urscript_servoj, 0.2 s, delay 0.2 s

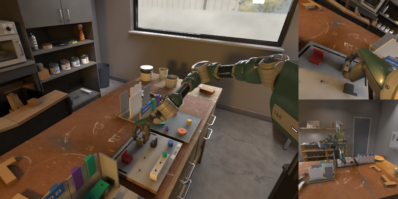R joints 59 55 -83 107 27 -69 105, 561 -211 62, 13 18 -98, 82 -57 0, 31, tips 15 23 124, 24 69 126, 6 69 125, -10 43 56, -22 41 51. Torso joints 799. Base. Camera 536 458 656, -2 -87 -49, -100 1 2
servoj([1.0219, 0.9644, -1.4572, 1.8679, 0.4710, -1.1968, 1.8307])
rq_move(173)
set_thumb([0.015, 0.023, 0.124])
set_index([0.024, 0.069, 0.126])
set_middle([0.006, 0.069, 0.125])
set_ring([-0.010, 0.043, 0.056])
set_little([-0.022, 0.041, 0.051])
set_torso([0.799])
set_base([0.000, 0.000, 0.0000])

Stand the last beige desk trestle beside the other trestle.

servoj([1.0160, 0.9603, -1.4588, 1.8589, 0.4649, -1.1890, 1.8320])
rq_move(165)
set_thumb([0.015, 0.021, 0.124])
set_index([0.023, 0.071, 0.126])
set_middle([0.006, 0.071, 0.125])
set_little([-0.021, 0.041, 0.051])
